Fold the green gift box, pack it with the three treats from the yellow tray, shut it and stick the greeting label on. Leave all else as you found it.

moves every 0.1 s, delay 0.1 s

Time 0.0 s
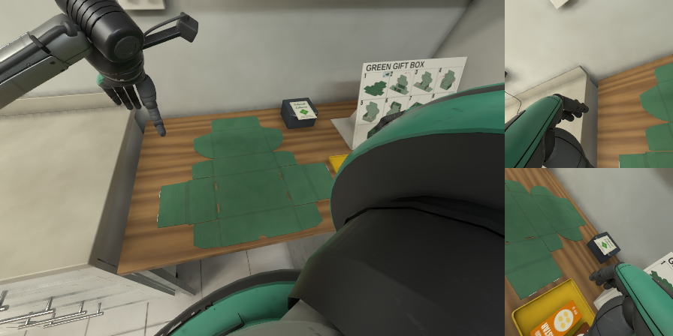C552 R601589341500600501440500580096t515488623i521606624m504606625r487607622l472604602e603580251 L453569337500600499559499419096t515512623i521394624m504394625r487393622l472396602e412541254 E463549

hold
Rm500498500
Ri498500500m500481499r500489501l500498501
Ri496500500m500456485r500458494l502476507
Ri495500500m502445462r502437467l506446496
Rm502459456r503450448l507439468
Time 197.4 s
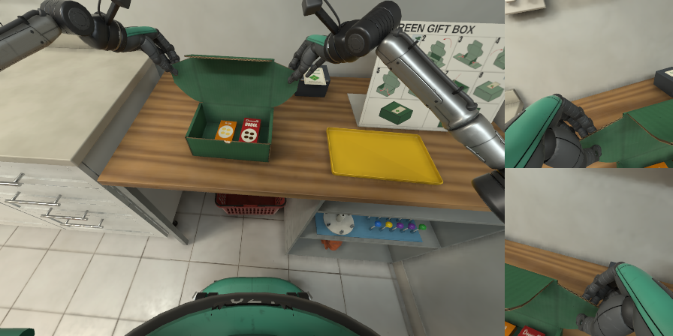C555 R531571374455587518515488598013t515532625i521560626m504562625r488562621l472564609e602562281 L452573383548587508495512401012t515467624i521441625m504438625r488439622l473438610e393540277 E500549

Rt500505500i500494500m500496500r500496500l500496500 Li500505500m500505500r500505500l500506500
Rt500505500i500494500m500495500r500496500l500496500 Lt500496500i500506500m500505500r500505500l500506500
Rt500505500i500494500m500495500r500496500l500496500 Lt500496500i500505500m500505500r500505500
Rt500505500i500498499m500495500r500496500l500496500 Lt500495500i500502500m500505500r500505500
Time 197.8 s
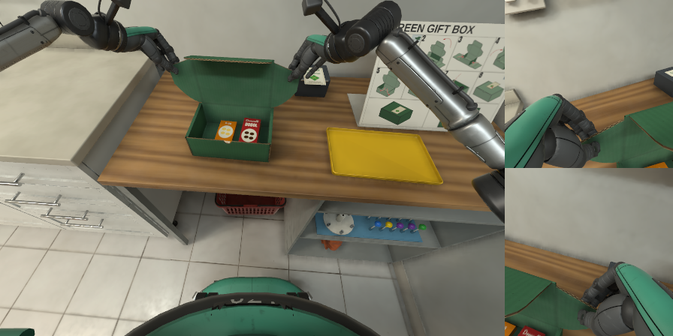C555 R531571374455587518515488598002t515538625i521554626m504556625r488557621l472559609e602562281 L452573384548587509495512401002t515462625i521446626m504444625r488445622l473446610e393540277 E500549

Rt500500499i500499499m500495500r500495500l500496500 Lt500499499i500502499m500503500
Rt500506498i500494498m500499500r500492500l500492500 Lt500492497i500506498m500501499r500505500l500504500
Rt501514495i500492497m500499499 Lt501485494i499510496m500502498
Rt502522492i499490496m500499498 Lt502480492i499511496m500503498r500503499
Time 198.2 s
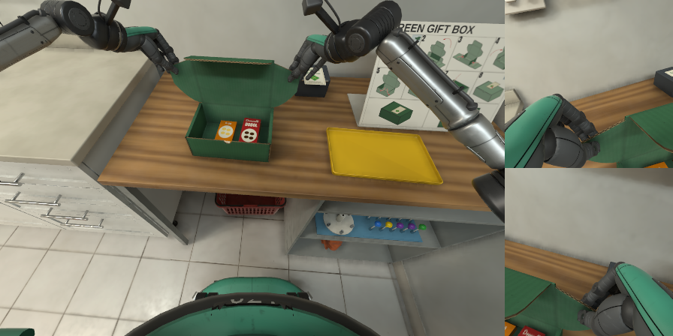C555 R531571374455587518515488598000t515537625i521551626m504553625r487551622l472552609e602562281 L452573384548587508495512401000t515462625i521448626m504446625r487450622l473449610e393540277 E500549

Rt502523491m500497498r501497499l501499500 Lt502483493i499509496m500502498r501503499
Lt501487495i499508497m500502499
Rt502521492m501498499r501496498
hold
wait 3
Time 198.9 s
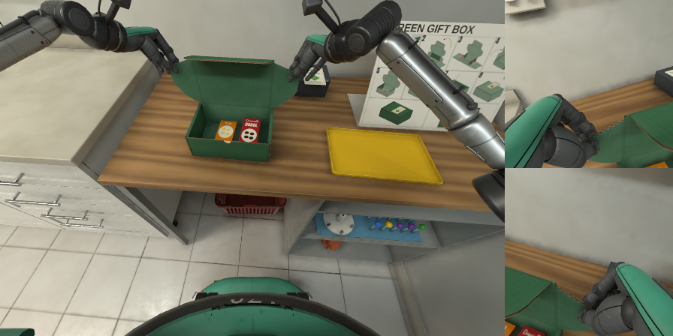C555 R531571374455587518515488598000t515538625i520551626m505552624r487550622l472549609e602562281 L452573384548587509495512401000t516461624i521448626m504446625r488451622l473451610e393540277 E500549

R500501500
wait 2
R500501497501508500500 L501500496500492500500
R498501494502516500500 L501500493501484500500
R497501491502520500500 L502500490502481499500t501486495r500503498e491493489
R496501491502520501500 L502501490502481498500t501485494i499510496
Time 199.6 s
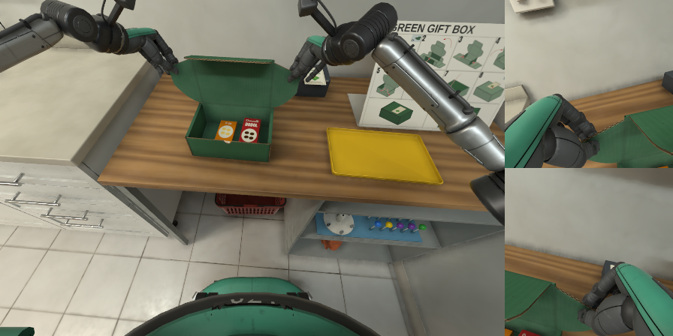C555 R531571374457587524525486596000t515538625i520551626m505552624r487550622l472549609e601563281 L452573382546587514506513401000t515461624i521448626m504446625r488451622l473451610e391539275 E500549

R496501491499520503500 L503501490499481496500t501483494i499511496
R494502489497519506500i500492497m500499499 L504502489496482494500t502482493m500504498r501504498
R494502489496518508500 L505501489494483493500
R493502490496517509500e487505506 L506501489493483492500
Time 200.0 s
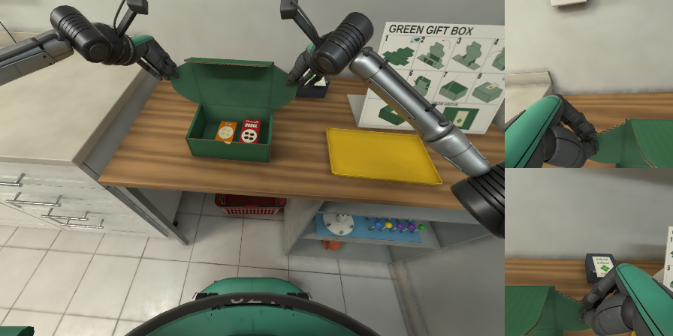C555 R529572370461586534552489585000t515538625i521550625m505552624r487551623l472549609e597567282 L452573379545585527534512407000t515460624i520448626m504446625r487450622l473451610e389539272 E500549

R492501492496517510500 L507502490493484490500
R492501492496516511500 L508502491493484489500
R492501493496516512500 L508502492493485488500
R491501493496515513500 L508502492493485488500
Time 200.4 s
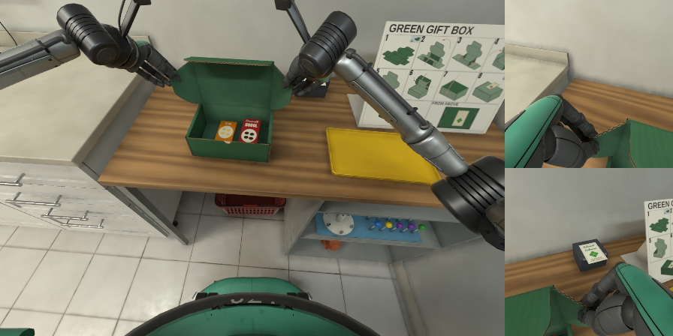C555 R527572367458582539571502570000t515538625i521551626m505552624r487550622l472549609e591569284 L454573375549582531556498417000t515461624i520448626m504447624r487450622l473451610e389540272 E500549

R491502494497514514500 L508502492494486487500m501502499
R490501495497514515500 L509502493494487486500e502499503
R489502495498514515500 L509502494494487485500
R489502495498513515500t503522491i499492497m499500501 L509502494495487485500m500501500r501503499
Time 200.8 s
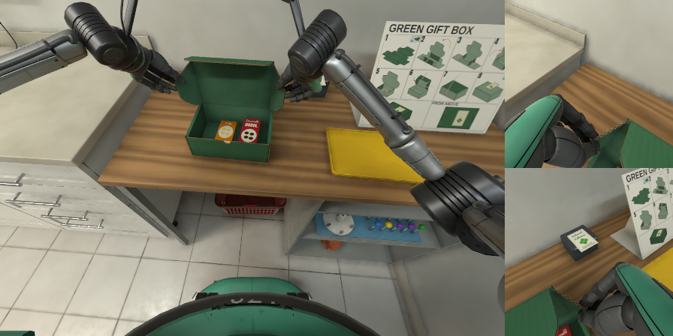C555 R523572364452575545582521553000t515538625i521551626m505552623r488549621l472549609e585573285 L457574372556575535570480431000t515462625i520448626m504448624r487451621l473451610e390540273 E500549

R489502495500512516500 L509503493496488484500
R489503495501512516500e491512493 L509504493498488483500m499500500r501502499
R488504494503512516500e492513491 L510505492500488483500
R488505493505511516500i499493497r501496498e494516488 L509506491502489483500
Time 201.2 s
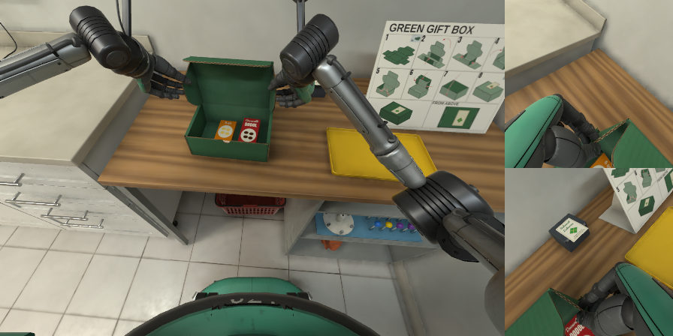C555 R520573362447565554584539537002t516534626i521551626m504553625r487550622l472549609e580578283 L460574369563565542575461447002t516465625i520448626m504447624r487450622l473451610e390541273 E500549

R489510488508508514500 L507510488505492485500i500509496r501502499
R491515483511504511500 L504515483508496489500
R494520479512499506500t502529490i500494498r501496498 L501521479510501493500
R497524478510495501500 L499524478510505498500
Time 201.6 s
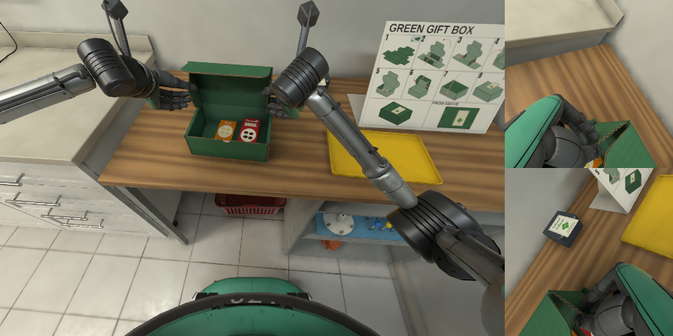C555 R517576358445549567582548531007t515531626i521550626m504555625r488551622l472549609e580585276 L463578365567549555574451453006t515467626i521448626m503444625r488448622l473451610e387545268 E500549

R498524482506494497500t504530490i500496498m501496498 L498523482506506503500
R500520488502494494500 L499519488503506505500
R500513494 L500512494501505504500
hold
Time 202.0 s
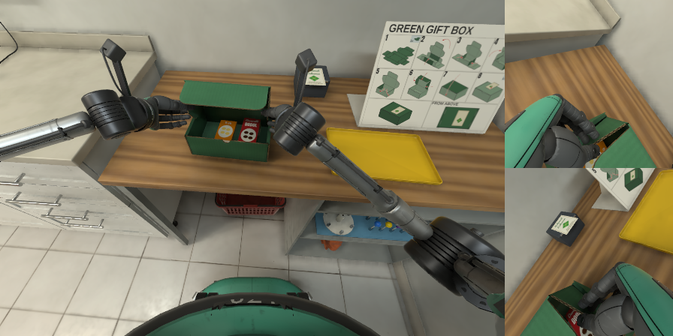C555 R517584351444545569582540540006t513532626i522551626m504556626r488552622l472549609e587589267 L461586358569545557572459444005t513465625i522447626m503444626r488449622l473451610e383547260 E500549

Rt507528490r500496498 Lt506477491m501505498
hold
Rt506522494i499496499m500497499r500497499
Rt502508499i500499500m500499500r500499500
R500502501t500499500i500501500m500501500r500501500e504497501
R501502501i500501500m500502500r500502500l500502500
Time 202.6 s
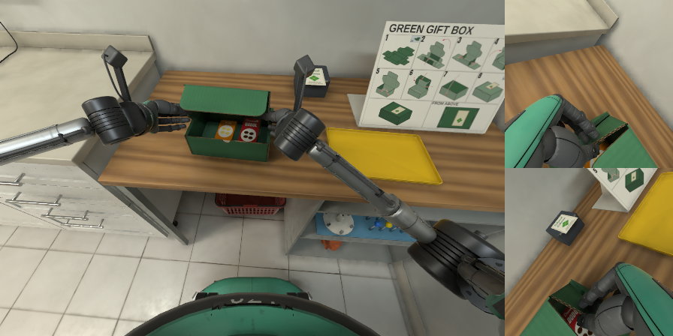C555 R517585350444546569582539541007t513532626i522552626m504556626r487551622l472549609e587589267 L461587357569546556572461443004t513465625i522447626m504443626r488451621l473451610e383547259 E500549

R501502501t499499499i500502500m500503500r501503500l500503500
R501501500t500499499i500504501m500503500r501504500l500504500 Lt506477492i498511496
R502501500t500498499i500509501m500505500r500507500l500507500
Rt501495498i500519499m500510500r500508499l500515500
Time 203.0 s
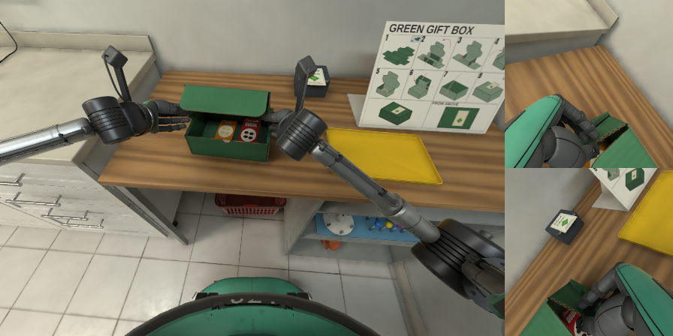C555 R517586350443546568582540542012t513528626i521551626m504558626r488554622l472552609e589589266 L461587357569546556572461443004t513464625i522446626m504443626r488451621l473451610e383547259 E500549

R502500498t502492498i500520497m500513500r500511499l500517500
R501499488t502495499i500516498m500508500r500509500l500512500
R501498477500499499500t501504500i500501500m500498500r499504501l500503500 Lt507477492
R505496476499496497500t500501500i500501501m500501500r499506500l500504500
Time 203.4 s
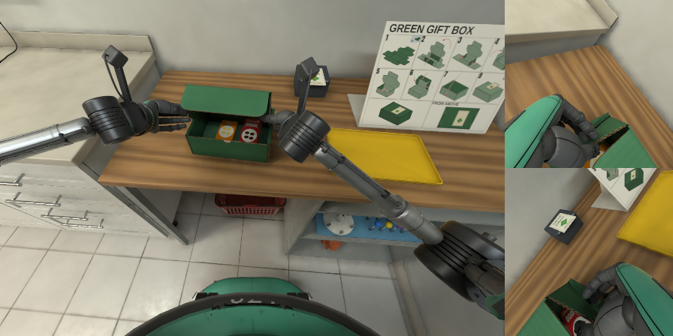C555 R518586348443546568581540542034t515521624i521571624m504570625r488566621l472569609e590589265 L461587357569546556572461443004t514465625i521447626m504443626r488451621l473451610e383547259 E500549

R511493482498492495500t500495500i500505500m500507500r500510500l500509500
R516489488496488492500t500487500i500513500m500514500r500515500l501512500
R518486493495485490500t500483500i500516500m500517500r500517500l500517500e528479501
R519485495495484490500t500482500i500517500m500517500r500516500l500515499e528476502
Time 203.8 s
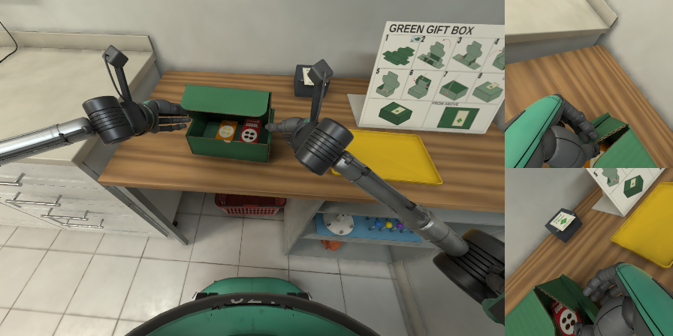C555 R522584340439552560579536549043t515518624i521576626m504576626r487576622l472578609e597587262 L461587357569546556572461443004t514464625i521446626m504443626r488451621l473451610e383547259 E500549

R518485496495484490500t500482500i500517500m500517500r500518500l500513496
R514486498495484489500t500485500i500513500m500514500r500515500l500510496 Lt508477491
R508485502496484489500i500508500l500509496
R502486506496484489500l500505498 L501502500
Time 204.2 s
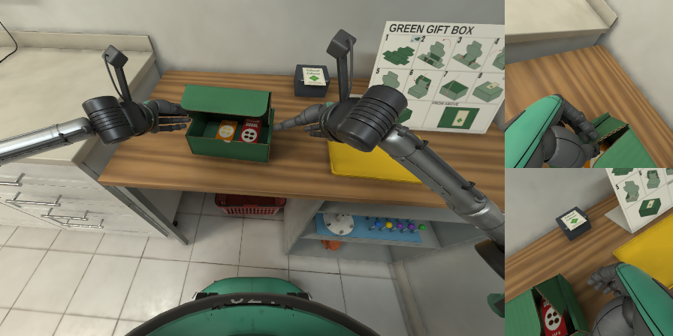C555 R528578337437566541571528565087t514495625i521598626m504598626r487599622l472596606e607577263 L461587357569546556572461443004t514464625i521446626m504443626r488451621l473451610e383547259 E500549

R497486509495484489500
R494486510495484490500
R493486510495484490500
R493487511496484489500
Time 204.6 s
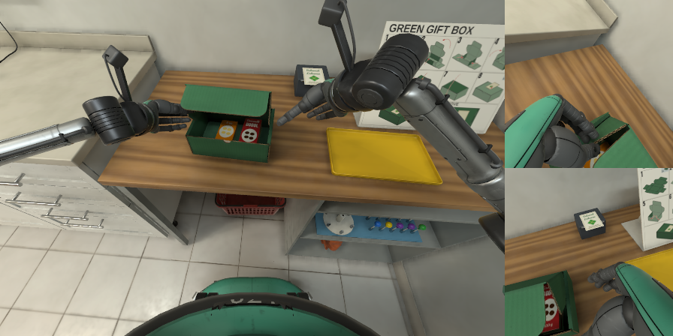C555 R528572339441578522558523578094t514492624i521601626m504601626r487602622l472601604e606571271 L461587357569546556572461443004t514464625i521446626m504443626r488451621l473451610e383547259 E500549

R493487511496484489500
R492486511496484490500
R491487510495484490500
R489489510495484489500
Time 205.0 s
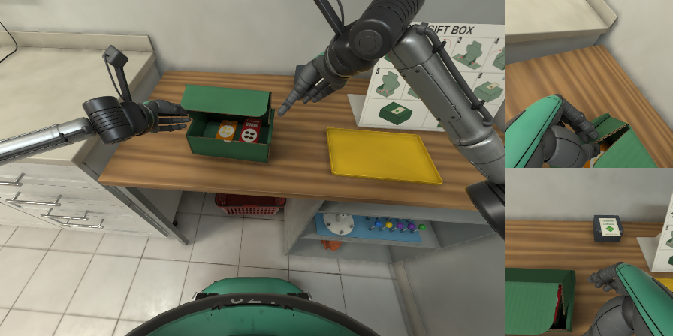C555 R525567343451587503541520589094t514492624i521601626m504601626r487602622l472601604e600565281 L461587357569546556572461443004t514464625i521446626m504443626r488451621l473451610e383547259 E500549

R486491511496484489500
R480495511496485489500
R475499511496485490500
R469503511496485490500
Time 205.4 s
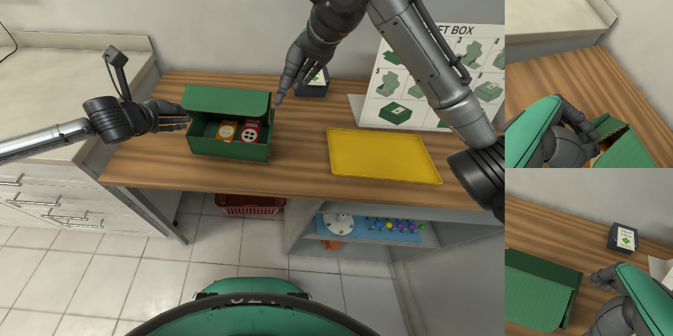C555 R519564347467593487523522595094t514492624i521601626m504601626r487602622l472601604e591558290 L461587357569546556572461443004t514464625i521446626m504443626r488451621l473451610e383547259 E500549

R465506510496485490500
R462507510496485489500e463482517 Lt509477491m500506497
R462508510496484490500e461479515
R462508511496484490500e462475512
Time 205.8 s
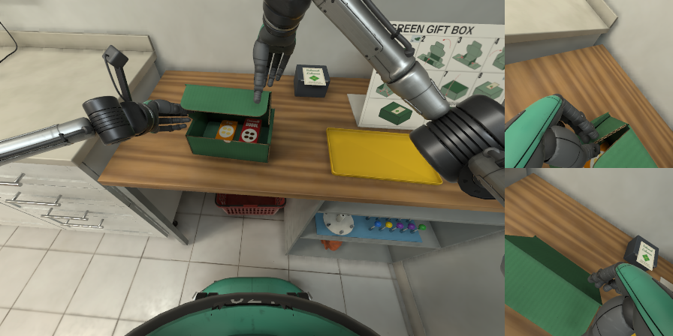C555 R506566351486596474505526596094t514492624i521601626m504601626r487602622l472601604e576551298 L461587357569546556572461443004t514464625i521446626m504443626r488451621l473451610e383547259 E500549

R465507510497486491500e464472509
R478504506499492494500e477481505
Re493493501
hold
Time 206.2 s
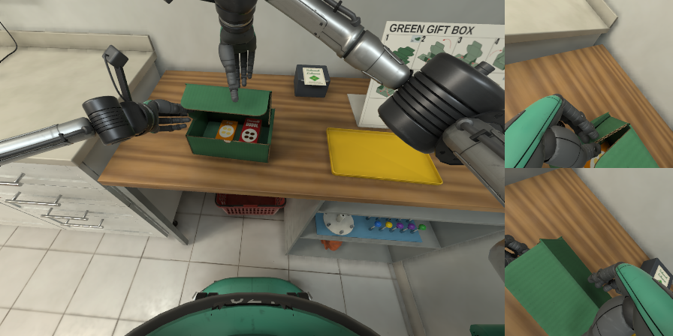C555 R493568354504595468490532594094t515492624i521601626m504601626r487602622l472601604e562541302 L461587357569546556572461443004t516465625i521447626m504443625r488451621l473451610e383547259 E500549

R502500501
hold
hold
R498506501500501500500 Lt508466484i499517493m500508497r500501499
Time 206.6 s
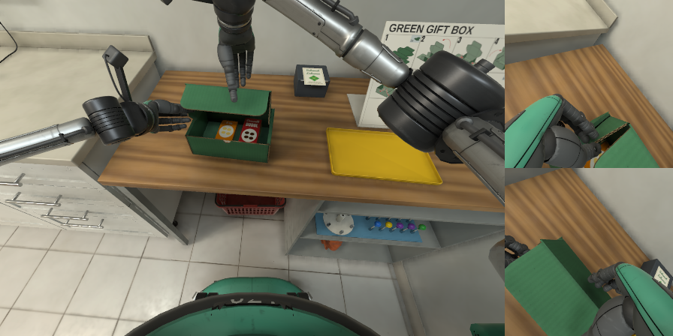C555 R493569355504595469490531594094t515492624i521601626m504601626r487602622l472601604e562541302 L461587357569546556572461443004t516464625i521446626m504443625r488451621l473451610e383547259 E500549

R497515502500503500500 Lt508461480i499520491m501510496r500502499
R497517502500503500500 Lt504480493i499509496m500505498r500501500
R498512501 L500502500t500501500i499500500m500500499r500499501
R499506501501501500500 L499501500t500502500i500499500m500499500r500497501l500499500
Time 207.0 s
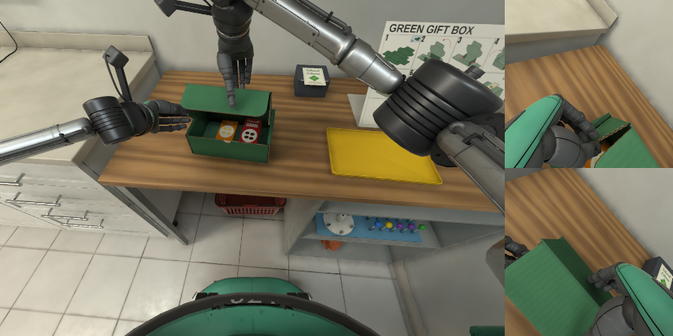C555 R492573355503595469492531595094t515492624i521602626m504601626r487602622l472601604e561543302 L461587357569546555572461443004t516464625i521447626m504443625r488453620l473451610e383547259 E500549

Lt500502500i500498500m500498500r500497500l500498500
L499500501t500502500i500498500m500497501r500496500l500497500
Ri500499500 L498500501t500503500i500497500m500496500r500496500l500496500
Lt500507499i500486500m500491500r500492500l499486501
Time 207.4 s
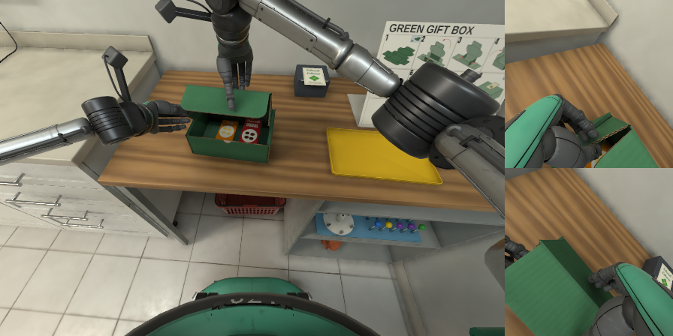C555 R491575356503595470493530595094t515492624i521602626m504601626r487602622l472601604e561544302 L461587357570546555571460443009t516467625i521444626m504441625r488449620l473449610e383547259 E500549

L498499500t500510499i500483498m500488500r500487500l499481500
R500500499 L497499495t500507499i500489499m500491500
L496499486m500497500r499489501
R500501499t500503501i500497501r500495500l500497502 L492499480500501501500i500501500r499493501l500496499
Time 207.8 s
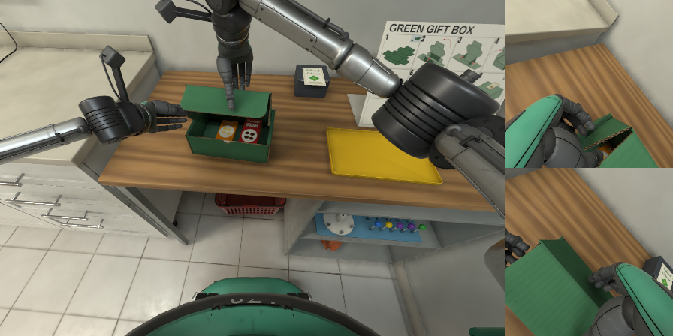C555 R491575355502595470493530595095t515492624i521602625m504601626r487602622l472601604e561544302 L460587356570546555571460442031t515476624i521429625m504430625r488437620l472431610e382546258 E500549

R500501498502500500500t501508502i500495501m500499500r500494500l500496502 L485498479500503502500i500501500
R500503497504500501500 L477497485500508505500l500499500
R499505495506500501500t500506501i500495501 L470496494500512509500
R500506496507500500500t500503501i500495502m500499500 L476498506500514510500
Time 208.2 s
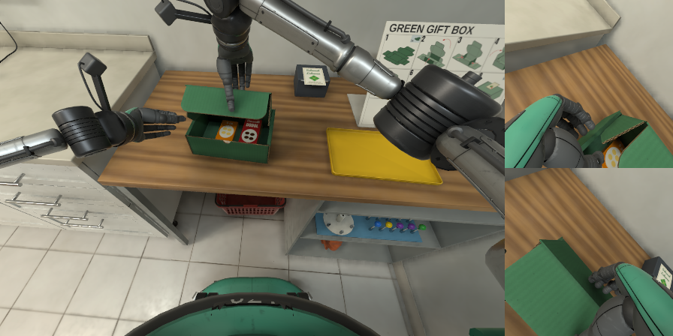C555 R491576355502596473493527596089t515496625i521601625m504601626r487597622l472597606e562545302 L454587349571549551570462439032t516477624i521430625m504430625r487430621l472427609e378542248 E500549

R500505496506500500500i500494501r500499500 L490503517500513510500
R500504498504500500500t500501500 L503509524500513510500
R500504499503499500500 L511512529500512509500
R500503498503499500500t500502500i500499500 L514513530500512509500e513509534
